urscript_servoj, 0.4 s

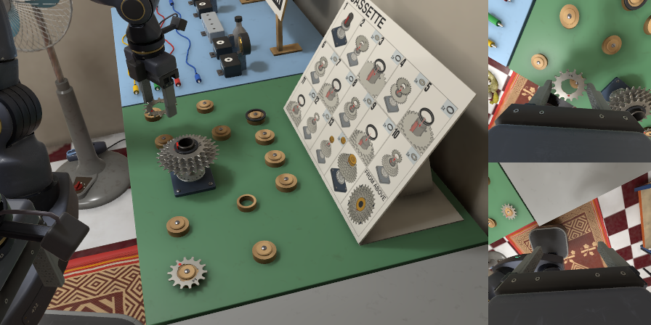R joints -2 0 2 89 -20 92 4, 373 -297 246, 0 0 -100, 0 -100 0, 110. L joints -2 -1 -14 118 -23 61 50, 327 325 85, 0 1 -100, 77 -63 -1, 69. Torso joints 408. Base. Camera 634 -540 665, -12 76 -64, 99 10 -7
servoj([-0.0382, 0.0020, 0.0346, 1.5608, -0.3494, 1.6044, 0.0656]) # right
rq_move(0) # right
servoj([-0.0318, -0.0208, -0.2389, 2.0532, -0.4064, 1.0711, 0.8686]) # left
rq_move(95) # left
set_torso([0.408])
set_base([0.000, 0.000, 0.0000])

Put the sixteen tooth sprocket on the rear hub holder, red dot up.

servoj([-0.1636, 0.1025, -0.1049, 1.9347, -0.3735, 1.1574, 0.8201]) # left
rq_move(118) # left
set_base([0.000, 0.000, -0.0002])
